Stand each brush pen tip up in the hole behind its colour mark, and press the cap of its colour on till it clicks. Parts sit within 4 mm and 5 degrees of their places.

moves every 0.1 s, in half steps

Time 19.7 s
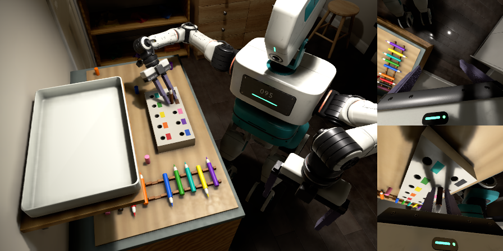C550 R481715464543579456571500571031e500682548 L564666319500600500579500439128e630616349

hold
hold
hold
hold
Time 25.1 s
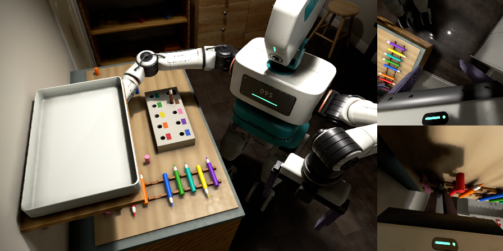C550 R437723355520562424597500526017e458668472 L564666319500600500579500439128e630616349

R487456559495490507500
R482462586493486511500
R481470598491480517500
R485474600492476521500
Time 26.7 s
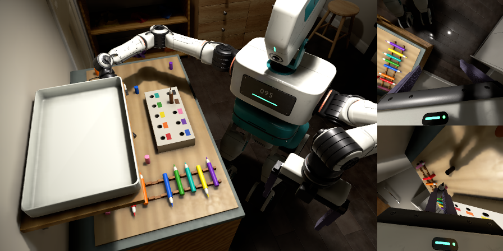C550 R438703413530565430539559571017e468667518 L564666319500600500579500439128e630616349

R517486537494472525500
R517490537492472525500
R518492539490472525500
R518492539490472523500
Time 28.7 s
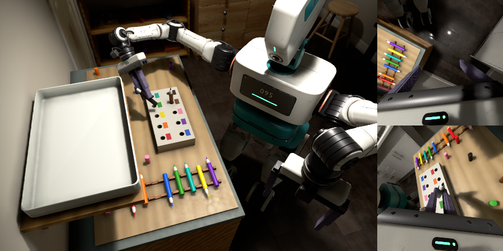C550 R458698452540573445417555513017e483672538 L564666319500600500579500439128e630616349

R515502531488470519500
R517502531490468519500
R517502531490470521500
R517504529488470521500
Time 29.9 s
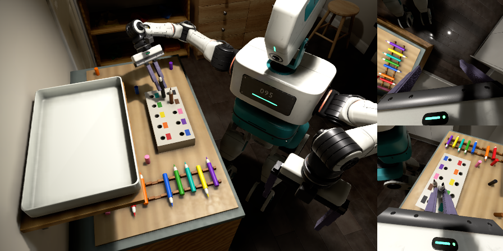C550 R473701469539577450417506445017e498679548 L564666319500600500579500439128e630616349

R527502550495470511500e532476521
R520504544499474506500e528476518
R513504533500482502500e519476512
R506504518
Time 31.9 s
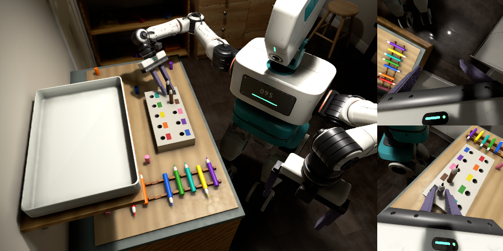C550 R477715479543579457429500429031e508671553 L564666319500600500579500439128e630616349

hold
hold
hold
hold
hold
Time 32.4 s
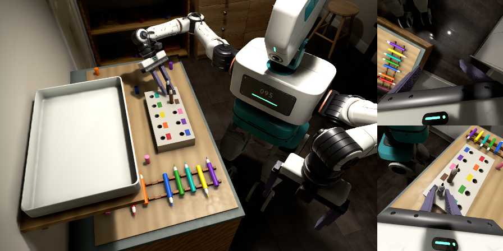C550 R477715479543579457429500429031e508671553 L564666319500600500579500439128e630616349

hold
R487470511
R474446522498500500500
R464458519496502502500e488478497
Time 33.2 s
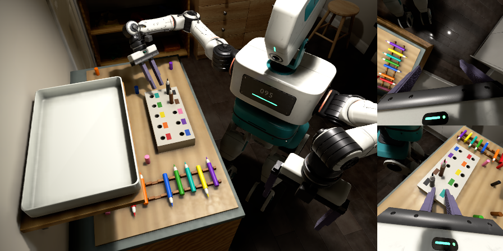C550 R464709479539578452427494432031e502668551 L564666319500600500579500439128e630616349

R474514432494506503500
R484510411494506503500
R493504396494506501500
R500500392494506501500
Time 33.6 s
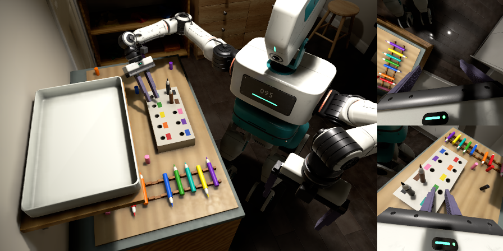C550 R461711462537577448425492435031e493668545 L564666319500600500579500439128e630616349

R506498389494508501500
R510498389494508501500
R510498389494506499500
R510500389496506498500
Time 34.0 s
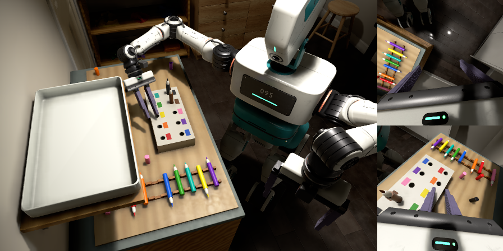C550 R462710435535574443422490439031e482667537 L564666319500600500579500439128e630616349

R510500391496506498500
R512498390496506498500
R512498390496506498500
R510500393492510499500
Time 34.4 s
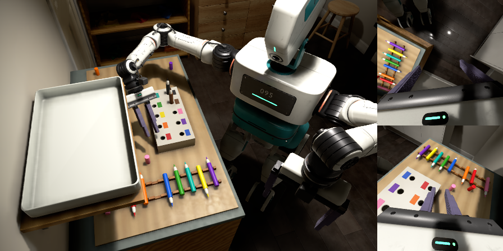C550 R465710410534572440419490442031e470668523 L564666319500600500579500439128e630616349

R506500395488516497500
R500508408486522495500
R488520417485526493500e485504471
R478530414487526489500e480506456
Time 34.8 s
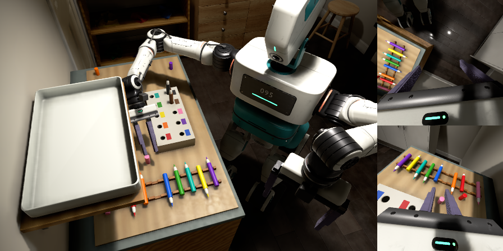C550 R464713390526564428410489457031e465669513 L564665319500600500579500439128e630615349

R471532406493524487500e476508436
R473522406499522488500
R478510412501518490500
R483504429501512490500
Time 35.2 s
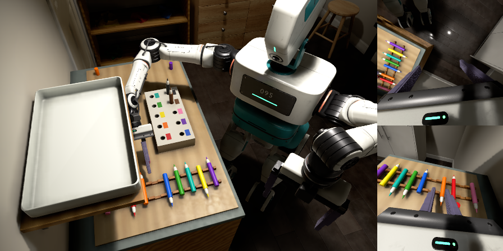C550 R459717370522561424405497470031e460671497 L564665319500600500579500439128e630616349

R485502451501508494500
R492500477502506498500
hold
hold
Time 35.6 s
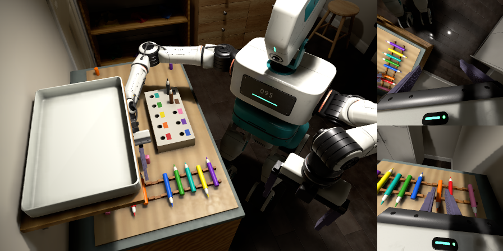C550 R457718366521562424404500473031e459671490 L564666319500600500579500439128e630616349

hold
R501516492
R505530484
R508538481
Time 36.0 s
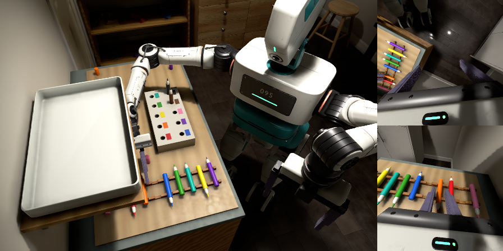C550 R458722363521562424404500473031e459672489 L564666319500600500579500439128e630616349

R507534483
R505526486
R503518490
R502508496
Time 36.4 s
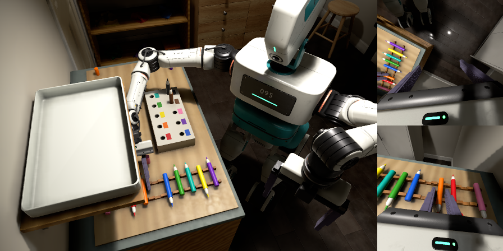C550 R459727361521562424404500473031e458675485 L564666319500600500579500439128e630616349

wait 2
R500500500500500500469
hold
R500502498
hold
R500500500
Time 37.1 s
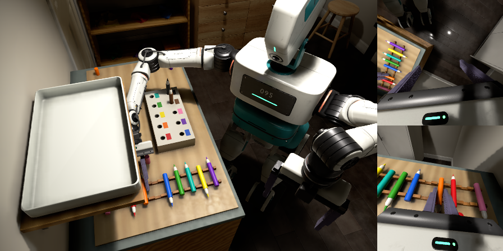C550 R459727361521562424404500473017e458675485 L564666319500600500579500439128e630616349

hold
hold
hold
R500480500
R502462504
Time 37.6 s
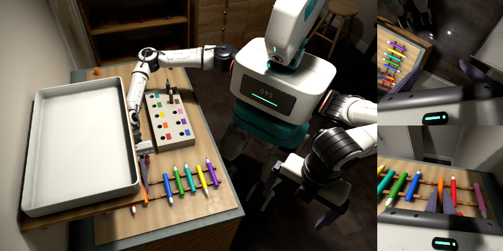C550 R459727361521562424404500473017e458674485 L564666319500600500579500439128e630616349

R520460518503500508500
R537468537508498517500
R543478548514494525500e503458530 Le500500500
R541490554520492526500
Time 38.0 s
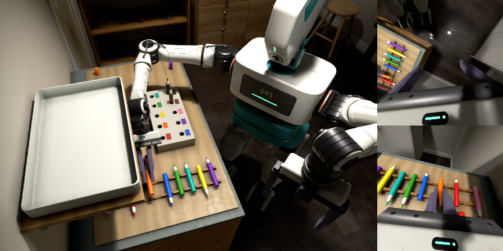C550 R465718368514568428405490471017e459667491 L564666319500600500579500439128e630616349

R531490553526490526500
R520486548528490524500
R516480545528488524500
R514478545528488522500
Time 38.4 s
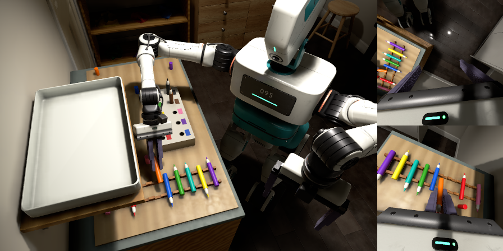C550 R471715378505583444410479461017e459661491 L564666319500600500579500439128e630616349

R512476545530488521500
R512476545530488521500
R510476543530490521500
R508478545530490521500e506460473
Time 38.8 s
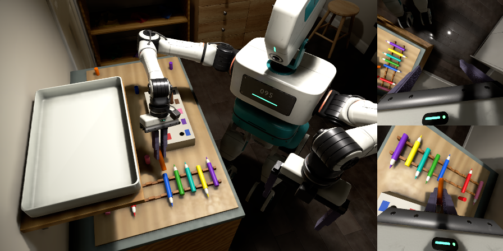C550 R473710388495593464418475449017e459654486 L564666319500600500579500439128e630616349

R508478545530490521500
R506478546530490521500
R504480548530490519500
R503482550532492519500
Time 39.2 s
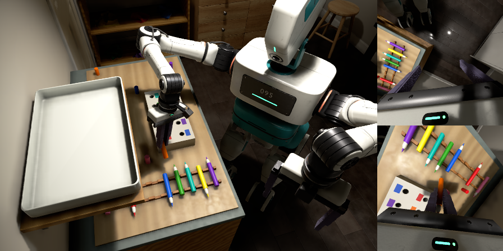C550 R475705399482597484426476437017e461646480 L564666319500600500579500439128e630616349

R499484552532496519500
R495486555534498519500
R491488557534498517500e514468477
R489492557534500515500e520456480
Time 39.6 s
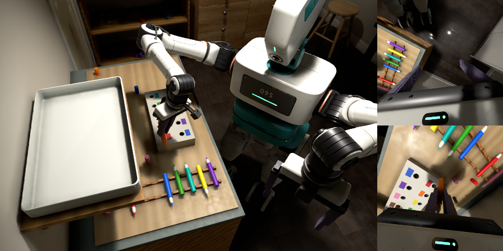C550 R474702411469595508431483430017e464640474 L564666319500600500579500439128e630616349

R487494559534502515500e525450484
R485496560535502515500e527452484
R483498558533504513500e525460484
R483500552529504511500e521470484
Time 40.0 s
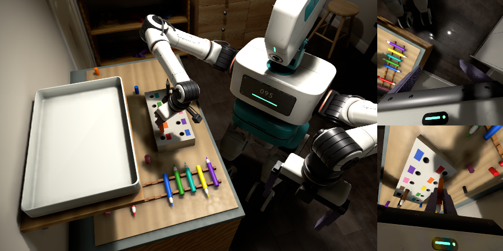C550 R471701424460586532431494428017e469630470 L564666319500600500579500439128e630616349

R486502541523504510500e515478487
R491502529517502507500e511484489
R497502514
R500500504
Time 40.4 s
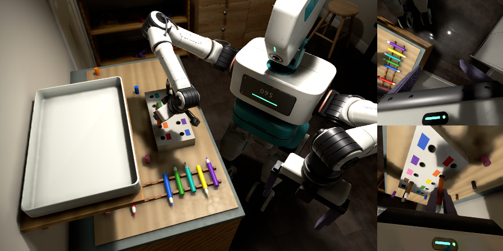C550 R469702430456579543430500429017e471627468 L564665319500600500579500439128e630616349

R500500500
hold
R500502500
R500508500
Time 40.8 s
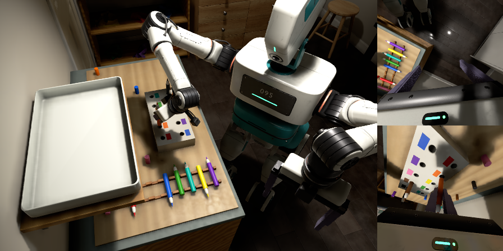C550 R469702431456579543430500429017e471627468 L564666319500600500579500439128e630616349

R498518500
R498524500
R500528500
R500536500
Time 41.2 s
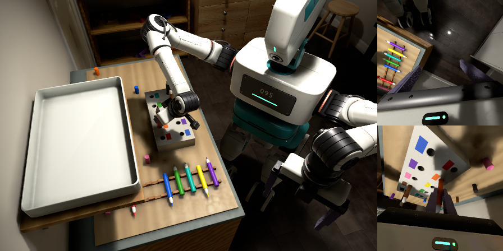C550 R469707431456579543430500429017e470629467 L564666319500600500579500439128e630616349

R500544500
R500540500
R500528500500500500514
R500514500
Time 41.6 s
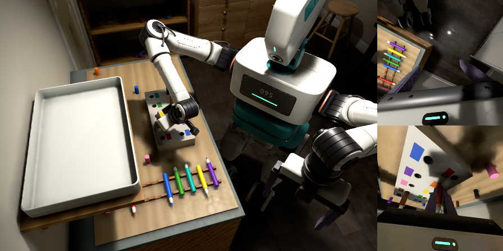C550 R469715431456579543430500429017e469632464 L564666319500600500579500439128e630616349

R500506500
hold
hold
hold
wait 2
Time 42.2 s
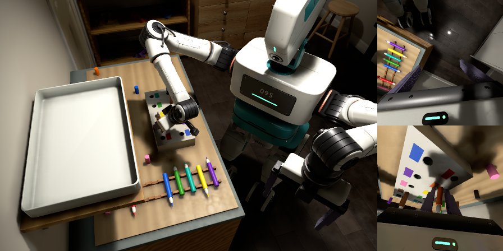C550 R469715431456579543430500429031e469633464 L564666319500600500579500439128e630616349

R513470487
R526444474e524468482
R538450456498504500500
R547472441494510499500
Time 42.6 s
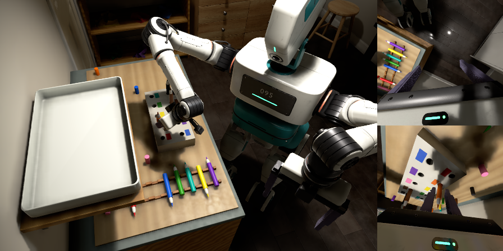C550 R474707425457579543429499430031e473628460 L564665319500600500579500439128e630616349

R556492427489516495500
R563502418487522493500
R564508414487524493500e536506430
R564512414485526491500e538508432
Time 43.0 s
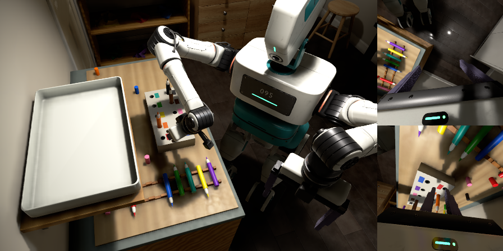C550 R485706410465584542420497440031e479628445 L564666319500600500579500439128e630616349

R564514414485526491500
R564516412487524493500
R564518412489524493500
R562518414489526491500
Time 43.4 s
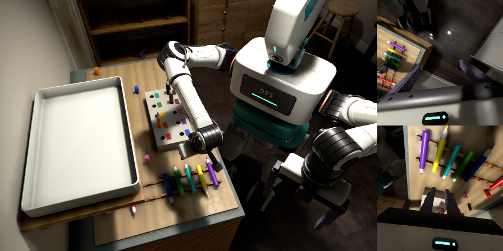C550 R501710388480589540409497459031e488633430 L564666319500600500579500439128e630616349

R557520420489524493500
R552522429489520495500
R539524448494514497500
R523522466
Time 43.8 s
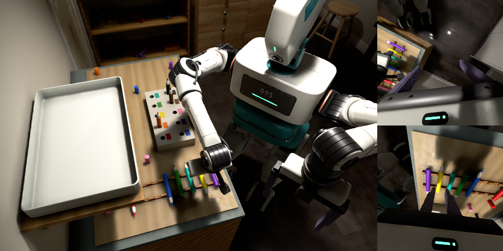C550 R511713374489592537404500473031e497640419 L564666319500600500579500439128e630616349

R510514483 L500500500
R504506496498500500500
hold
hold
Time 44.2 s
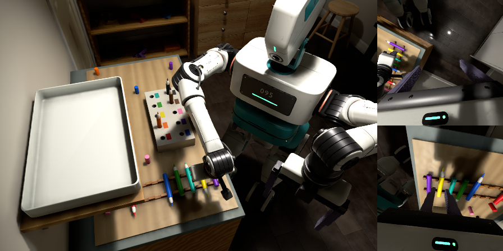C550 R513716371490593536403500474031e499642417 L564666319500600500579500439128e630616349

R498518504
R497538508
R495546511e490512503
R497544508500500498500
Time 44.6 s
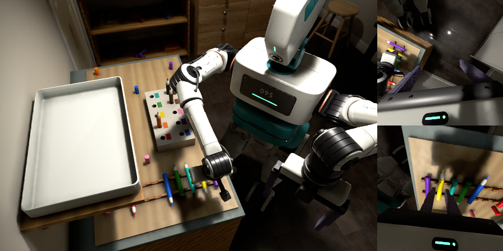C550 R512723372490593536403499474031e497644417 L564666318500600500579500439128e630616349

R499532506
R498522504
hold
hold
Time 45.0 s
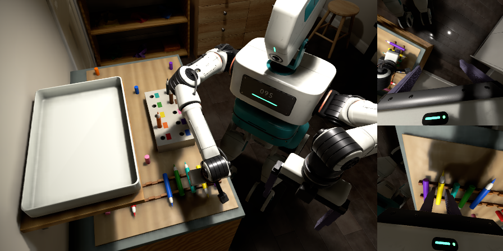C550 R512728373491593536403500474031e496646417 L564666319500600500579500439128e630616349

R500500500500500500469
hold
R500502500
hold
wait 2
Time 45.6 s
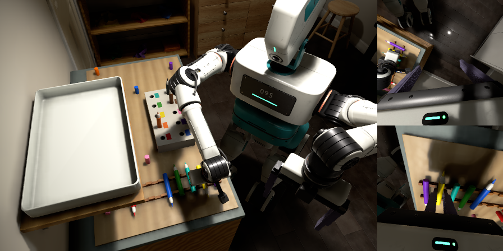C550 R512728373491593536403500474017e496646417 L564666319500600500579500439128e630616349

hold
hold
R498480500
R498460502498500500500
R491444513491498495500
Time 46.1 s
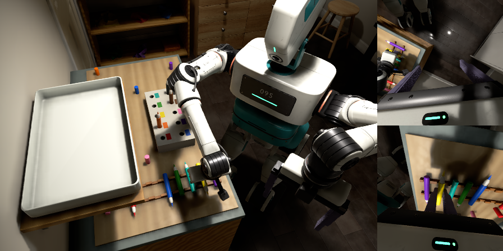C550 R512724373490593536403500474017e496644419 L564666318500600500579500439128e630616349

R482436528487496489500
R472436541480494484500
R466444549476492480500
R465454551474492476500
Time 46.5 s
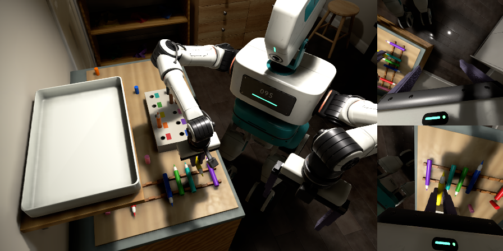C550 R506709383501598518405507468017e481634437 L564666319500600500579500439128e630616349

R465462553474492476500e427492623
R467468553474492478500
R467470553472492478500
R467472553472492478500
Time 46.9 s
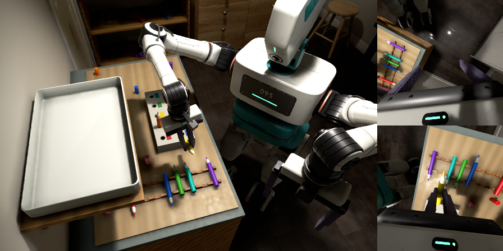C550 R499702394517598496409514460017e467636465 L564666318500600500579500439128e630616349

R467472553474492478500
R469474553472492478500
R469476555472492480500
R469478557472492480500
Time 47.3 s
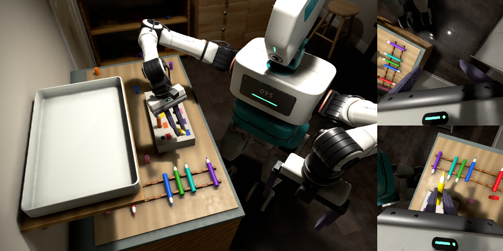C550 R492697406532592476415517451017e462647493 L564666319500600500579500439128e630616349

R471480557472492480500
R471482557470494481500
R469482557470494481500
R467484557472494480500
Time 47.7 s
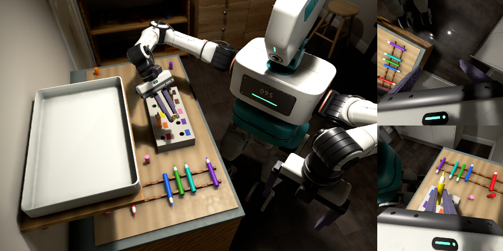C550 R486693418544580460419516444017e467661516 L564666319500600500579500439128e630616349

R463486558472494480500
R459484560470494481500
R455486562470492481500
R455500554470490483500
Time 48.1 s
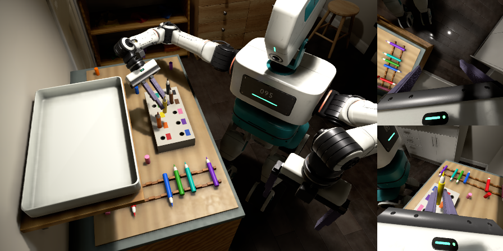C550 R477689433558559444425513435017e476671530 L564666319500600500579500439128e630616349

R454514546471488487500
R459534540471492491500e518522516
R467548537471496493500
R475546530476498496500
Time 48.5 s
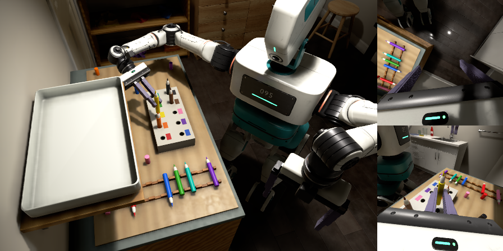C550 R469697442565541436429503430017e480675534 L564666319500600500579500439128e630616349

R482534522484498497500
R491518511
hold
hold
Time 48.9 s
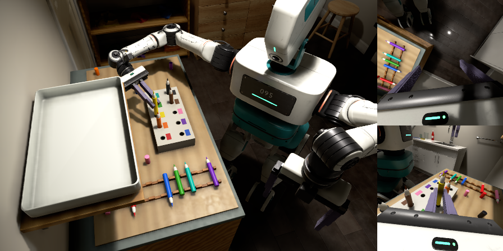C550 R467701444566537435429500429017e481676535 L564666319500600500579500439128e630616349

hold
hold
R500506498
R500516496
R500522498
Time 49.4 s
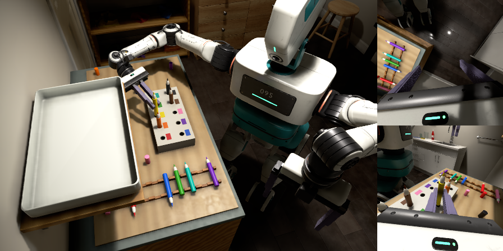C550 R467702443566537435430500429017e481675535 L564666319500600500579500439128e630616349

R500526500
R500538500
R500546500
R500540500
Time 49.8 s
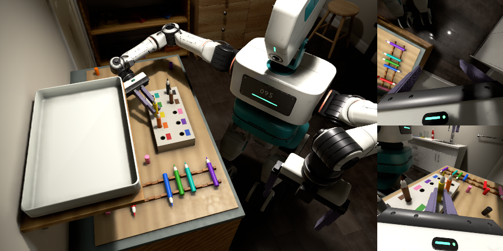C550 R467710443566537435429500429017e480675534 L564666319500600500579500439128e630616349

R500528500500500502514
R500516500
R500506500
hold
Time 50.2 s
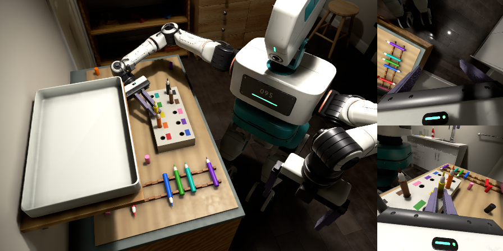C550 R467714443566537435429500429017e480675534 L564666319500600500579500439128e630616349

hold
hold
hold
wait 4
R480480520
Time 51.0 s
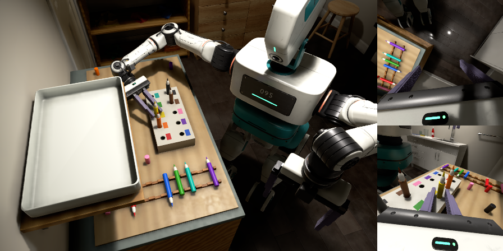C550 R467714443566538435429500429031e480675534 L564666319500600500579500439128e630616349

R463458536
R471442531504502502500
R489430513508504503500
R511422491511506507500e509512507
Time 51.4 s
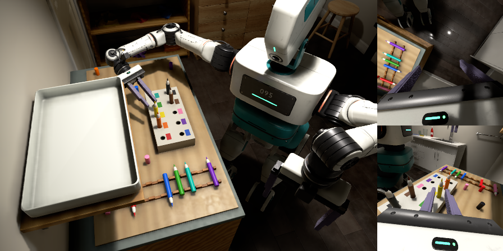C550 R461702449564541435428501430031e481675535 L564666319500600500579500439128e630616349

R530424471515508509500
R542436452515508511500
R550452437515508511500
R554468427515508509500
